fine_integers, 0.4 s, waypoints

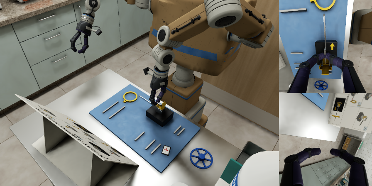R 436 -348 218, 65 14 -75, 70 28 66, 22, tips 0 -20 130, 0 19 131. L 335 66 98, 7 0 -100, -100 1 -7, 0, tips 0 6 145, 0 -7 146. Base. Camera 864 452 768, -53 -49 -69, -68 74 0
43600,-34807,21753,14767,20868,7214,2228,0,-1967,12999,0,1921,13106,33545,6604,9823,-21794,21926,-771,0,0,643,14459,0,-727,14592,0,0,0

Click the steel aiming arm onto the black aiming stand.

43591,-34795,21764,14769,20867,7216,2248,0,-1940,13046,0,1929,13099,33527,6602,10148,-21797,21925,-773,0,0,752,14464,0,-839,14611,23,9,0
